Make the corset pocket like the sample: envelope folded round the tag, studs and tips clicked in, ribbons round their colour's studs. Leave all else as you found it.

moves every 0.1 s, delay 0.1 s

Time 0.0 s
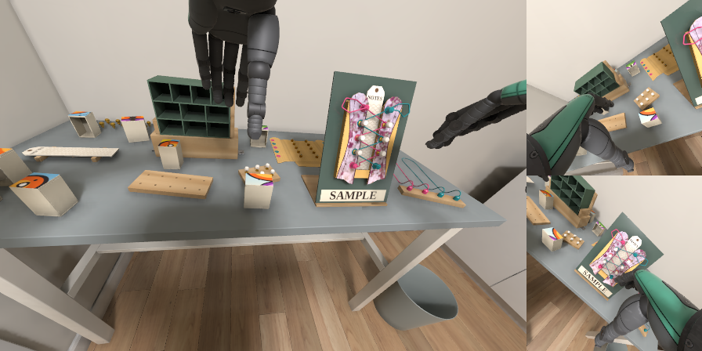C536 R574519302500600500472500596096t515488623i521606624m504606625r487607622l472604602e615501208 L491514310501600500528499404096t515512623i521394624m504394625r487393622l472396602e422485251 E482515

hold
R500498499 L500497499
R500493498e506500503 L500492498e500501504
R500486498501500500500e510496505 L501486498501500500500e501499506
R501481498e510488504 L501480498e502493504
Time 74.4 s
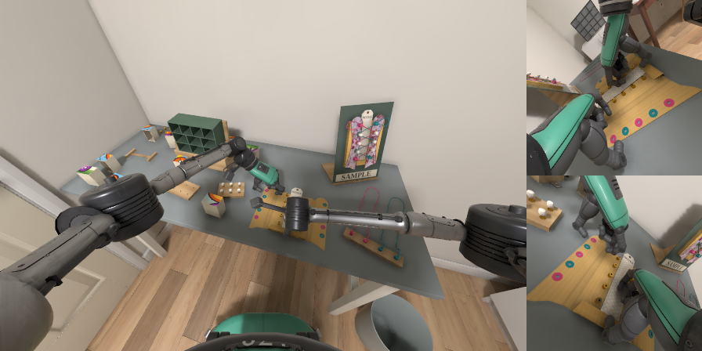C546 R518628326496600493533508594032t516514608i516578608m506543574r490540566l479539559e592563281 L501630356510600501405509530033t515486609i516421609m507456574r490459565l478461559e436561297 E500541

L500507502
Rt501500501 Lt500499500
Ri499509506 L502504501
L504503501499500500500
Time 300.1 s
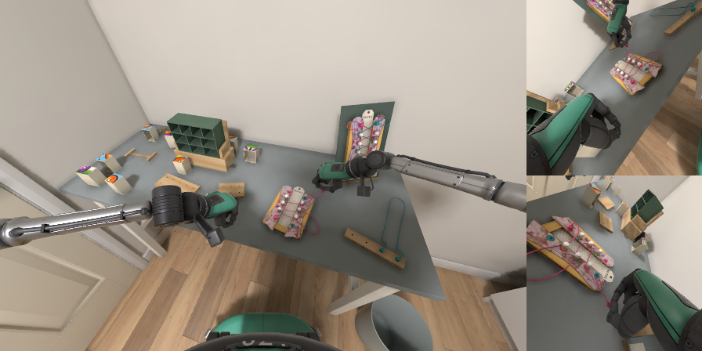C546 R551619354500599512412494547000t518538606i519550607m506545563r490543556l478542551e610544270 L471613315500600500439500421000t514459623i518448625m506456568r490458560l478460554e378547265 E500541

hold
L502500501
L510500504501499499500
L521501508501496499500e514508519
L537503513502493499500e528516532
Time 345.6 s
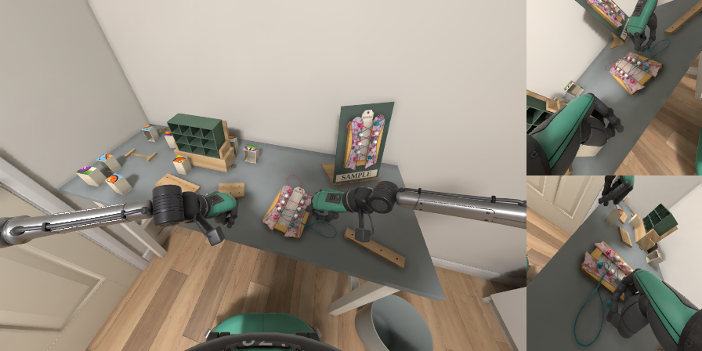C546 R542623330500599512412494548000t518539606i519550608m507545563r490543556l478542551e615537263 L471613316500600499439499421000t510452619i523453624m506452564r490457554l478458549e378547266 E500541

R509500517 Lt504482488i504528482m500503504r500501506l501501505
R503500505 Lt507466478i503537471m500500497r500499498l500499498
Lt506477486i507521483m500500497r500500497l501499498
Lt504496498i505501499m500500497r500500497l501499498
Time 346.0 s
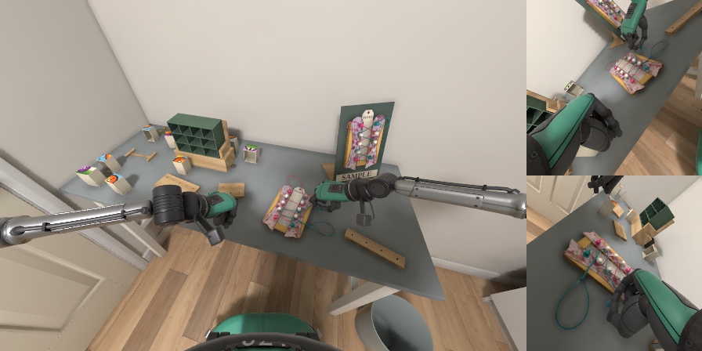C546 R545623336500599512412494547000t518539606i519550608m507545563r490543556l478542551e615538265 L471613316500600499439499421000t510442610i523477608m506456569r490459561l478460555e378547265 E500541

Lt502506504i499488510m500500497r500499497l500499498
Lt501512507i500483513
Lt500519509i500480514m500500497r500499497l500500498
Lt500523509i501477512m500500497l500499498
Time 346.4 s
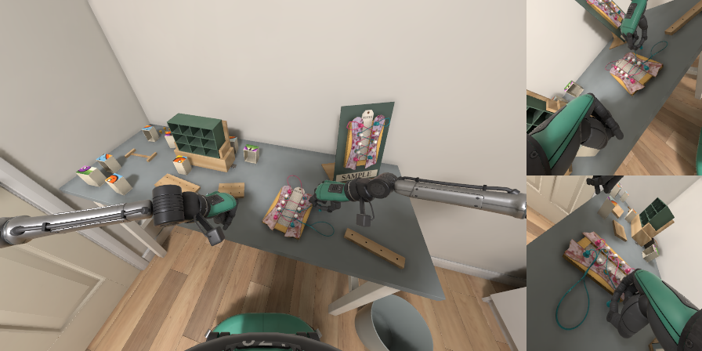C546 R545623336500599512412494548000t518539606i519550608m507545563r490543556l478542551e615538265 L471613316500600499439499421000t510448614i519467616m506455566r490458558l478459553e378547265 E500541

Li502484507m500500497r500499498
Lt501510503m500500499r500499500l501500500
Lt503486495i500516491m500501502r500500502l501501502
Lt506467485i505534478
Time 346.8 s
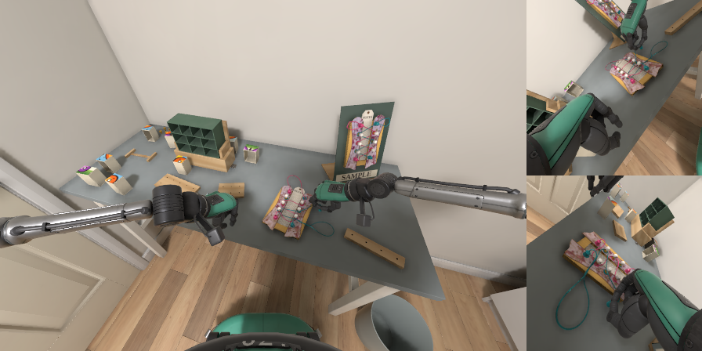C546 R545623336500599512412494548000t518539606i519550608m507545563r490543556l478542551e615538265 L471613316500600499439499421000t511467621i521448626m506455564r490457557l479458552e378547266 E500541

Lt507462478i511535470m500500501r499500500l500500501
Lt507472485i509525481m500500497r499499497l500500498
Lt504497498i503497503
Lt502509506i499483514m500499497l500499498
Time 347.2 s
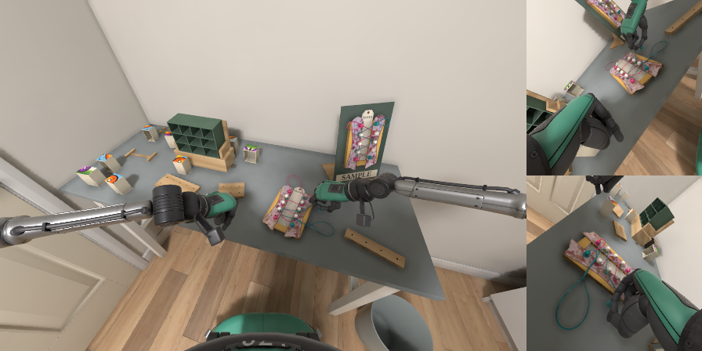C546 R545623336500599512412494548000t518539606i519550608m507545563r490543556l478542551e615538265 L471613316500600499439499421000t511442610i523478606m506455564r490457557l478459552e378547266 E500541

Lt502515508i500480514r500499498l500499498
Lt501521509i502478513m500499497r500499498
Lt500521507i502481509l500499499
Li499488505m500501502r500501502l500501502
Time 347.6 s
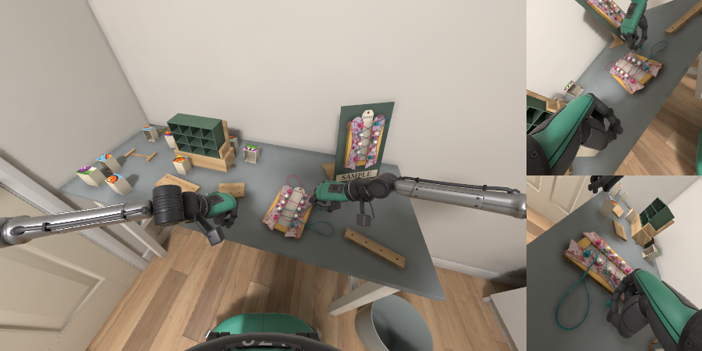C546 R545623336500599512412494548000t518539606i519550608m507545563r490543556l478542551e615538265 L471613316500600499439499421000t511457618i522456623m506454561r490456554l478458549e378547266 E500541

Lt502500500i500503499m500502505r500502504l501502504
Lt504476491i503525486m500501506r500501504
Lt507462479i506537471m500500503r500500502
Lt507468482i508530476m500499498r500499498l500499498
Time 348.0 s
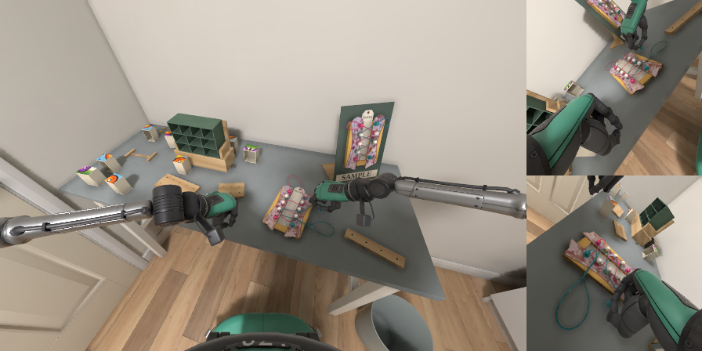C546 R545623336500599512412494548000t518539606i519550608m507545563r490543556l478542551e615538265 L471613316500600499439499421000t509459619i519457622m506456566r490458558l478459553e378547266 E500541

Lt506485492i505511492
Lt503503503i500492508
Lt503510506i500485511m500499497r500499498l500499498
Lt502516507i500482511r500499498
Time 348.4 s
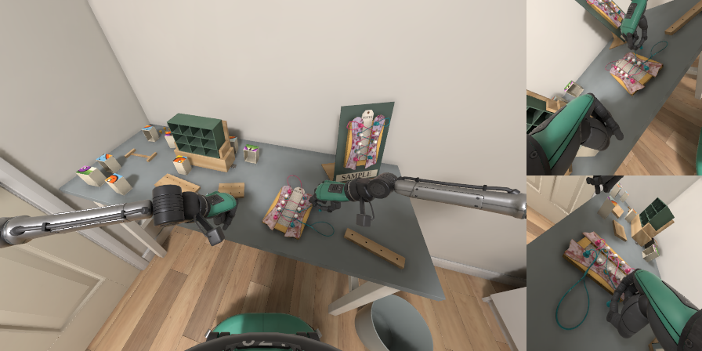C546 R545623336500599512412494548000t518539606i519550608m507545563r490543556l478542551e615538265 L471613316500600499439499421000t510445613i521471613m506455563r490457556l478458551e378547266 E500541

Lt501522508i500478511m500499497r500499498l500499498
Lt501519506i501483508m500501500r499500500l501500501
Lm500502503r500501503l501501503
Lt501504502i499498501m500502505r500502504l501502504
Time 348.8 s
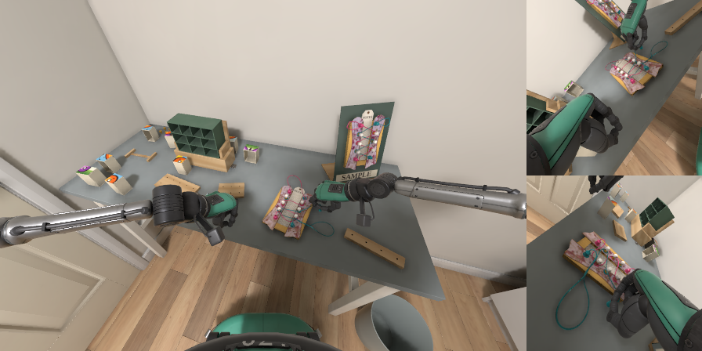C546 R545623336500599512412494548000t518539606i519550608m507545563r490543556l478542551e615538265 L471613316500600499439499421000t511466621i521449625m506454561r490457555l478458550e378547266 E500541

Lt503481494i502519490m500501505r500501504l501502503
Lt506464483i506535476
Lt507462477i511534472m500500499r500500499l500499500
Lt507472484i508525481m500500497r500499497l500499498
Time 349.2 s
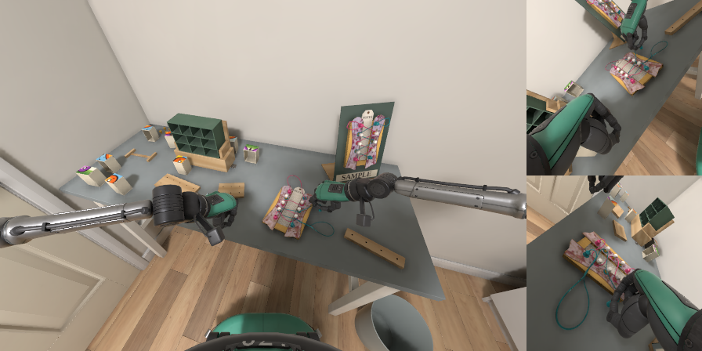C546 R545623336500599512412494548000t518539606i519550608m507545563r490543556l478542551e615538265 L471613316500600499439499421000t509454618i520464618m506456566r490458559l479460553e378547266 E500541

Lt505496498i502498502
Lt504508505i500487511m500500497r500499498l500499498
Lt503514507i500483512r500499498l500499498
Lt501521509i501479511m500499497r500499498l500499498
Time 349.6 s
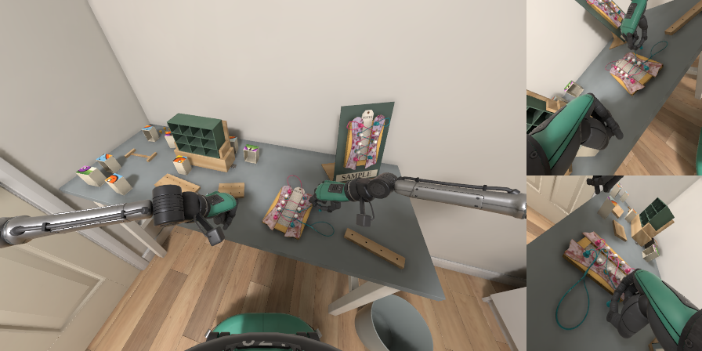C546 R545623336500599512412494548000t518539606i519550608m507545563r490543556l478542551e615538265 L471613316500600499439499421000t511446613i518469615m506455563r490457556l478458551e378547266 E500541

Lt501521508i502481509
Lm500500502r500501501l501501502
Li499495502m500501505r500501503l501501503
Lt503483493i502519490m500501505r500502504l501502504
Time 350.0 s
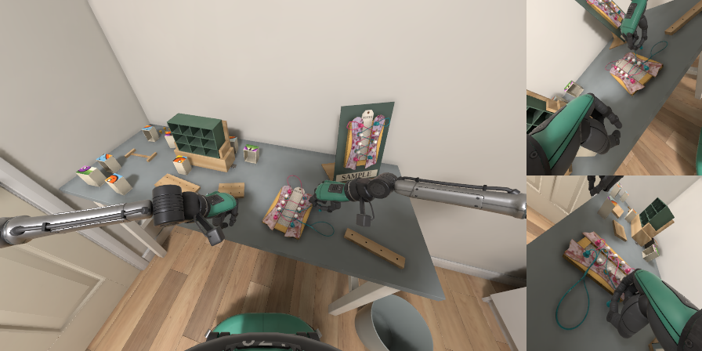C546 R545623336500599512412494548000t518539606i519550608m507545563r490543556l478542551e615538265 L471613316500600499439499421002t512467622i521447626m506455562r490457556l478458551e378547266 E500541

Lt505465482i506535476m500501503l501501502
Lt506462477i511534472m500500499r499500500l501500500
Lt507471484i509526481m500500497r500499497l500499498
Lt505495498i503499501
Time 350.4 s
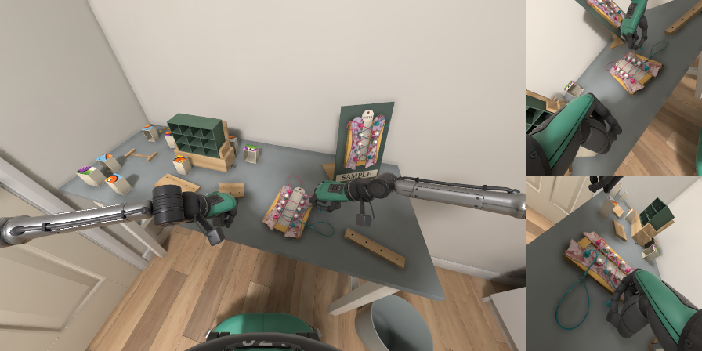C546 R545623336500599512412494548000t518539606i519550608m507545563r490543556l478542551e615538265 L471613316500600499439499421000t511443611i522475608m506455565r490458558l479459553e378547266 E500541

Lt503507505i497488509m500499497l500499498
Lt502513507i500483511r500499498l500499498
Lt501520509i499479512m500499497r500499498
Lt501522509i501479511r499499498l500499499
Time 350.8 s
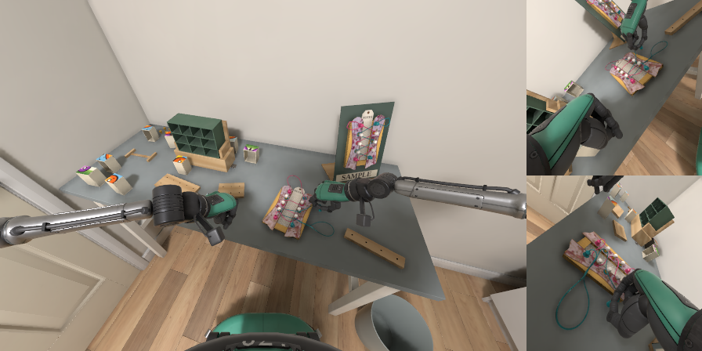C546 R545623336500599512412494548000t518539606i519550608m507545563r490543556l478542551e615538265 L471613316500600499439499421000t510450616i519465617m506454562r490457555l478458550e378547266 E500541

Lm500501502r499500501l500501502
Lt502510503i500492503m500502505r500501504l501501503
Lt503485494i501516491m500502506r500502505l501502504
Lt506466483i506533479m500501503r500501503
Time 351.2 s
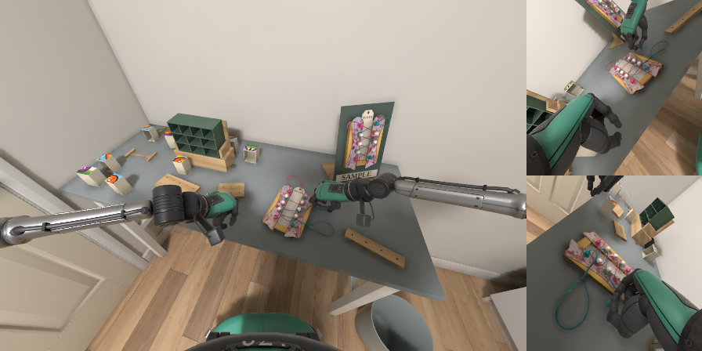C546 R545623336500599512412494548000t518539606i519550608m507545563r490543556l478542551e615538265 L471613316500600499439499421001t512468623i520448625m506456564r490458557l478459552e378547266 E500541

Lt507461476i511534472m500499500r500500499l501500500
Lt507471484i509525482m500500497r500499497l500499498
Lt505494497i503500500m500500497
Lt503507505i498490508m500500497r500499498l500499498
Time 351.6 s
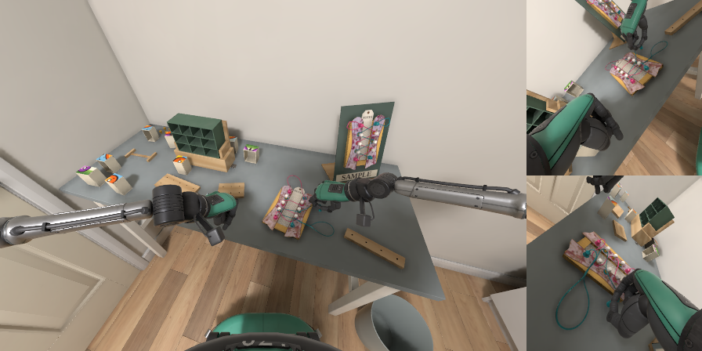C546 R545623336500599512412494548000t518539606i519550608m507545563r490543556l478542551e615538265 L471613316500600499439499421000t510444612i522474609m506455565r490458557l478459552e378547266 E500541

Lt502513507i500484511r500499498l500499498
Lt501520509i499479512m500499497r500499498
Lt501521508i500478511l500499499
Lm500500502r500500501l501501501
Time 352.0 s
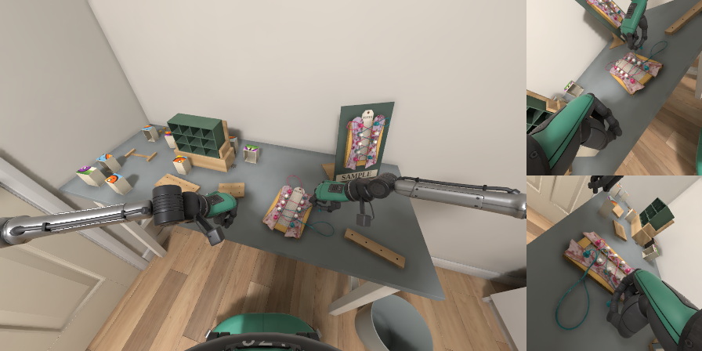C546 R545623336500599512412494548000t518539606i519550608m507545563r490543556l478542551e615538265 L471613316500600499439499421000t509456619i520459620m506455561r490457555l478458550e378547266 E500541

Lm500501505r500501503l501502503
Lt503485495i501516492m500501506r500502504l501502504
Lt506466484i506533479m500501503r500501503
R506500505 Lt507461476i511535472m500500499r499500500l500499500
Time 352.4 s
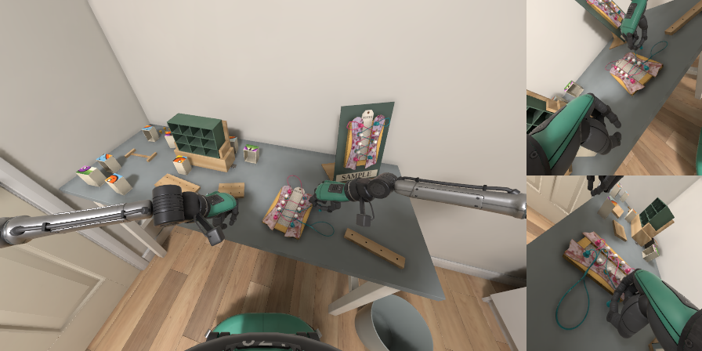C546 R545623336500599512412494548000t518539606i519550608m507545563r490543556l478542551e615538265 L471613316500600499439499421000t511462621i518455622m506456566r490458558l478460553e378547266 E500541

R514501511 Lt507469481i509527479m500500497r500499497l500499498
R512501518e496500507 Lt505492496i503501499
R504500522 Lt503506505i499489509m500499497l500499498
R499500518 Lt502513508i500483512r500499498l500499498
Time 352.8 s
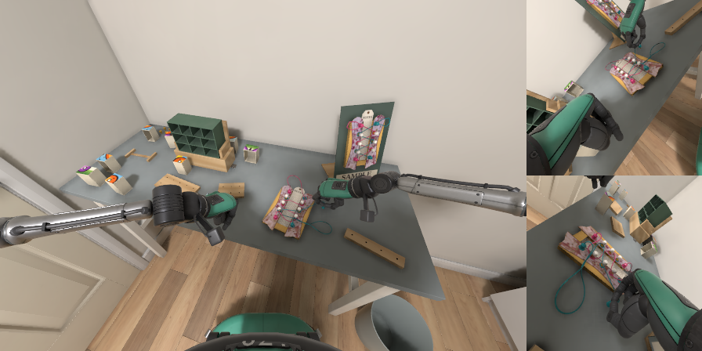C546 R549624342500599512412494548000t518539606i519550608m507545563r490543556l478542551e613538268 L471613316500600499439499421000t511443612i522473610m506455564r490458556l478459551e378547266 E500541

Lt501519509i500480512m500499497r500499498l500499498
R500499501 Lt502523509i500477512m500499498r499499498l500499498
Li501484507m500501501r499500501l501500501
Lt502511503m500502504r500501503l501502503
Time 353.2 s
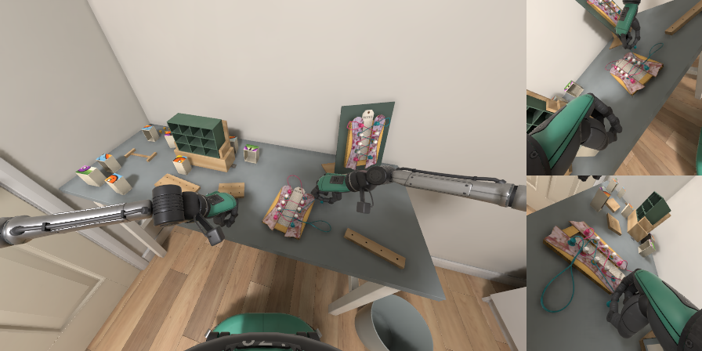C546 R549624345500599512412494547000t518539606i519550608m507545563r490543556l478542551e612539269 L471613316500600499439499421000t510462622i521452623m506453561r490457554l478457549e378547265 E500541

Lt502491497i501510496m500502506r500502505l501502504
Lt504471487i504529484m500501504l501501503
Lt507460475i505538471m500500501r500500501l500500501
Lt507471482i506527479m500500497r500499497l500499498
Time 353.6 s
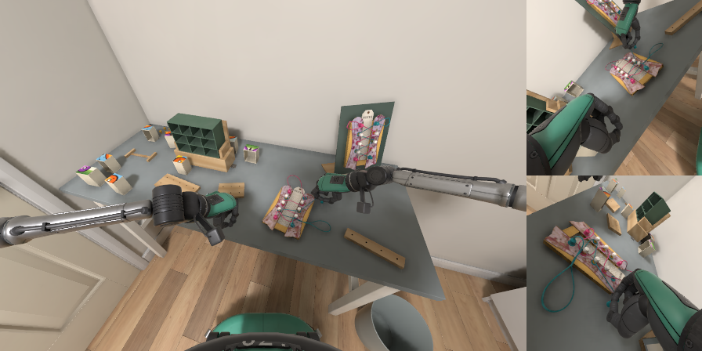C546 R549624345500599512412494548000t518539606i519550608m507545563r490543556l478542551e612538269 L471613316500600499439499421000t509455618i519461619m506456566r490459559l478459553e378547265 E500541

Lt506491496i504505496r500499497
Lt504505505i500491507m500500497l500499498
Lt503512507i500485510r500499498l500499498
Lt502518509i500481511m500499497r500499498
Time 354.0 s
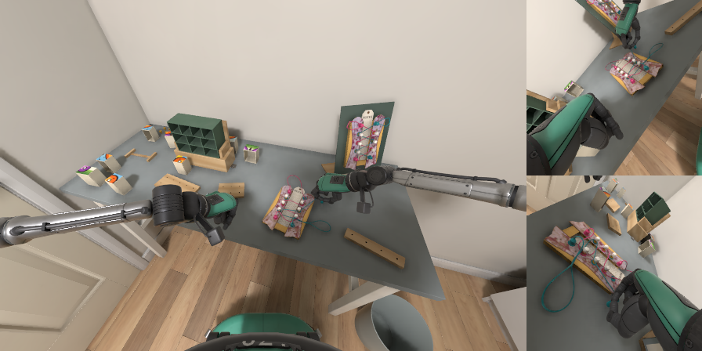C546 R549624345500599512412494548000t518539606i519550608m507545563r490543556l478542551e612539269 L471613316500600499439499421000t511445614i521471612m506455563r490457556l478458551e378547265 E500541

Lt501523509i499477511r500499498l500499498
Li501483508m500500501r500500501l501501501
Lm500501504r500501503l501502503
Lt503492497i502508496m500501505r500502504l501502504
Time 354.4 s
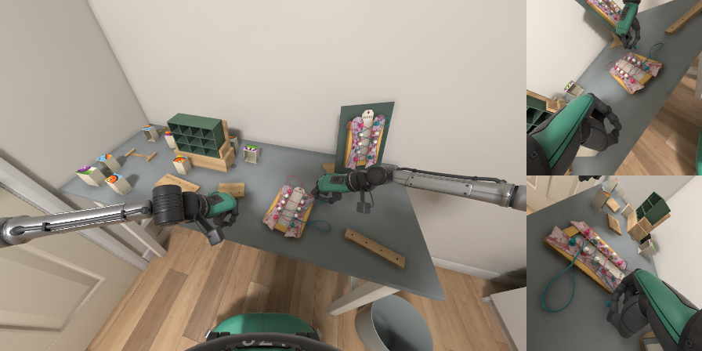C546 R549624345500599512412494548000t518539606i519550608m507545563r490543556l478542551e612539269 L471613316500600499439499421000t511467623i520448624m506455562r490457555l478458550e378547266 E500541

Lt505471487i505528484r500501503l501501503
Lt507459475i505537472m500500501r500500501l500500501
Lt507470482i506526480m500500497r500499498l500499498
Lt506490495i504506496
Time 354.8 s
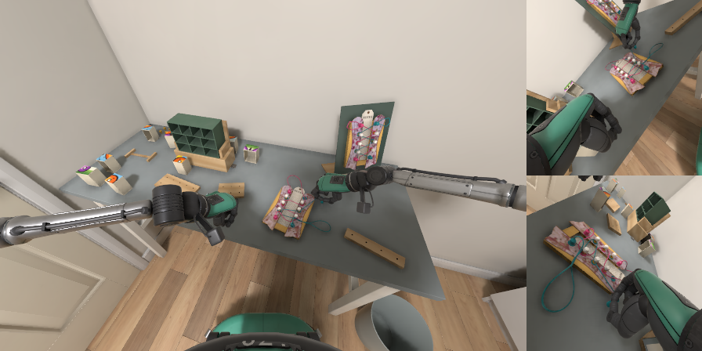C546 R549624345500599512412494548000t518539606i519550608m507545563r490543556l478542551e612538269 L471613316500600499439499421000t510444613i522473610m506455566r490458559l478459553e378547266 E500541

Lt504505504i500492507m500500497r500499498l500499498
Lt503512507i500486510m500499497r499499498l500499498
Lt502518509i500482510r499499498
Lt502523509i500477511m500499497r500499498l500499498
